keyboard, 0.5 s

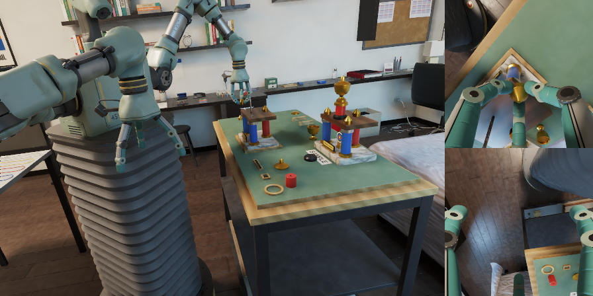R -204 230 592, 0 100 0, 54 0 84, 142, tips 0 -82 147, 71 41 147, -71 41 147. L 65 261 1244, 0 100 1, 15 -1 99, 20, tips 0 17 146, 14 -8 146, -18 -10 146. Base. Camera 463, -4 37 93, 99 10 0

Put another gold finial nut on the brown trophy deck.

R> w1 L> d6 f11 s16 q5 x15 thumb 0 3 2 index 5 -3 3 middle -3 -3 1
